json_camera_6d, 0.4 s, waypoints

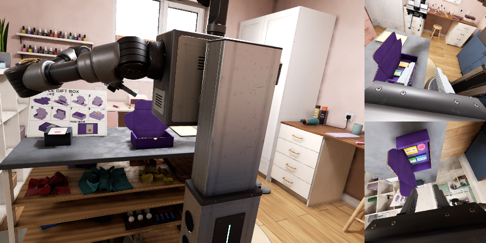R -19 -118 1256, -75 63 -18, 41 24 -88, 40. L -241 -137 1051, 74 48 47, 40 25 -88, 52. Base. Camera 1238, 9 -97 -23
{"right": {"position": [-0.019, -0.118, 1.256], "rotation": [0.511, 0.739, 0.439, 0.412, 0.237, -0.880], "gripper": 0.040}, "left": {"position": [-0.241, -0.137, 1.051], "rotation": [0.538, -0.843, 0.007, 0.396, 0.245, -0.885], "gripper": 0.052}, "base": [0.000, 0.000, 0.000]}

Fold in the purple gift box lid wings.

{"right": {"position": [-0.052, -0.103, 1.338], "rotation": [0.512, 0.739, 0.438, 0.402, 0.244, -0.882], "gripper": 0.040}, "left": {"position": [-0.297, -0.089, 1.142], "rotation": [0.537, -0.843, 0.007, 0.396, 0.245, -0.885], "gripper": 0.052}, "base": [0.000, 0.000, 0.000]}
